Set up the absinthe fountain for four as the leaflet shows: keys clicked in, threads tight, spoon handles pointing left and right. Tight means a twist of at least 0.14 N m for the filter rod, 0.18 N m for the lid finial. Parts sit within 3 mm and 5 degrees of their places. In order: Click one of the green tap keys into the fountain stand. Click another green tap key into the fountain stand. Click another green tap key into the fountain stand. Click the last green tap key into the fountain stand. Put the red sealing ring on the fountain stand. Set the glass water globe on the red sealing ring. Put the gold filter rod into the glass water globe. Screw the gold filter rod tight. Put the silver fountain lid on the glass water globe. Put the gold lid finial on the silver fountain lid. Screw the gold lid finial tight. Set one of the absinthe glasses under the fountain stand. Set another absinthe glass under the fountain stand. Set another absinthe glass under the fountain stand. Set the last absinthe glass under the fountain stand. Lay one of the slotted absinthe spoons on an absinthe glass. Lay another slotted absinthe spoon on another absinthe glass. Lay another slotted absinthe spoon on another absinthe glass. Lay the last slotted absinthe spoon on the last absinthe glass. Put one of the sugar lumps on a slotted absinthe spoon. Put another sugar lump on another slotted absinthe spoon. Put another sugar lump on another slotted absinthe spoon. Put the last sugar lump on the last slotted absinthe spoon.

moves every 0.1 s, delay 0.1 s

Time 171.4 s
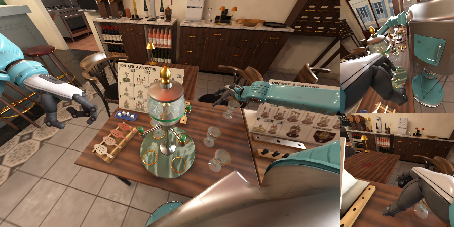C548 R566607374444580520536501593086t515496624i524597626m506597626e625546284 L438563294510588453402499478034t515487611i516419611m506457574e396557255

R554502502503519502500
R549507501503518502500e504511479
R536512500502515502500
R521515500501510501500
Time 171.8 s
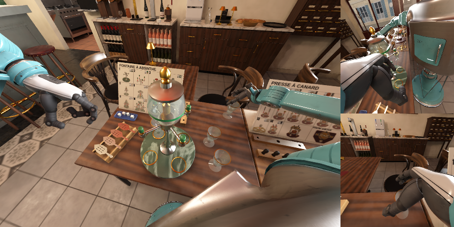C548 R589607375450577538560500580086t515496624i524597626m506597626e628549274 L438563294510588453402499478034t515487611i516419611m506457574e396557255

R509511500501505500500
hold
hold
hold
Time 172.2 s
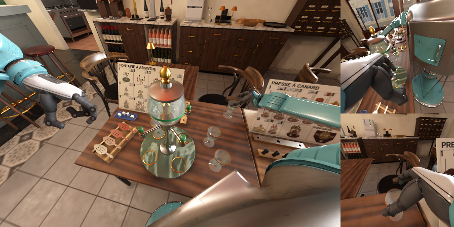C548 R595611375453576544568500574086t515496624i524597626m506597626e628551272 L438563294510588453402499478034t515487611i516419611m506457574e396557255

R501509500499500500500
R502518499t500503500i500498500m500498500
R502521499t500505500i500496500m500496500e498499509
R500519500t500505500e498497510
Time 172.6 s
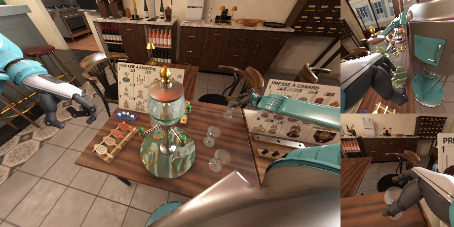C548 R596615375453577543568500574085t515497624i524597626m506597626e628552274 L438563294510588453402499479034t515487611i516419611m506457574e396557255

R500513500t500505500i500496500m500496500e498499508
Rt500505500i500496500m500496500
Rt500505500m500495500
Rt500505500i500496500m500495500
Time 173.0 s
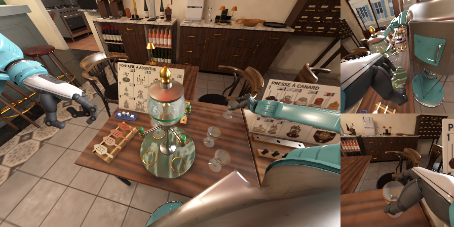C548 R596621375453577543568500574074t515503624i524592626m506592626e627552277 L438563294510588453402499479034t515487611i516419611m506457574e396557255

Rt500504500i500496500m500495500
Rt500504500i500496500m500495500
Rt499500500i500496500m500495500
Rt500499500i500496500m500495500
